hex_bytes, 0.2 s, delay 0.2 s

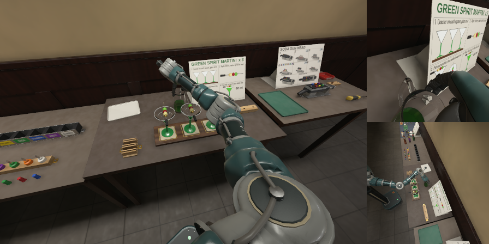R -24 448 696, -12 98 13, 74 0 67, 80, tips 15 0 124, 24 93 125, 6 98 125, -10 40 66, -21 39 59. Base. Head -38 46. Camera 1419, 0 72 69, 100 0 0

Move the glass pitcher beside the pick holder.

7FE7FF8048008008004528008008007FD7E08008007D37FF800800800800800800800800800800800
